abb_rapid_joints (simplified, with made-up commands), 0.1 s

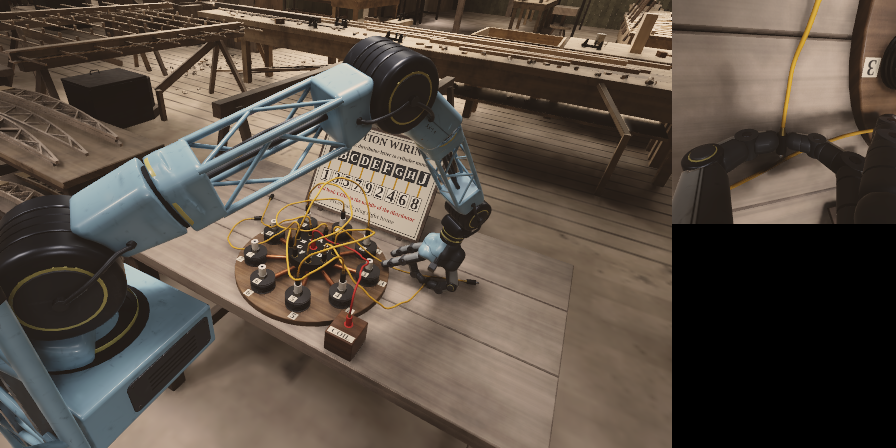R joints 33 64 6 76 6 45 -118, 752 -333 866, 0 20 -98, 11 97 20, 7, tips 0 -19 157, 30 120 161, 0 12 160, -30 120 160. Torso joints 646. Base. Camera -121 -454 1621, 75 35 -56, 46 -88 6
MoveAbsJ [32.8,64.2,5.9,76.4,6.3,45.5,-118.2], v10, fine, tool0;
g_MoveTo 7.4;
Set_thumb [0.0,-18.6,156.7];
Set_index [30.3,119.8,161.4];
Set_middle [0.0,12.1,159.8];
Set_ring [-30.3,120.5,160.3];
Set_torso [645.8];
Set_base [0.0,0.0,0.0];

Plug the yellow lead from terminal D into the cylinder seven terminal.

MoveAbsJ [33.1,64.5,6.3,76.3,6.5,45.8,-118.5], v20, fine, tool0;
g_MoveTo 0.0;
Set_thumb [0.0,-16.1,156.5];
Set_index [30.3,120.2,161.3];
Set_middle [0.0,7.2,157.8];
Set_ring [-30.3,118.0,163.0];
Set_base [-0.1,0.0,0.0];
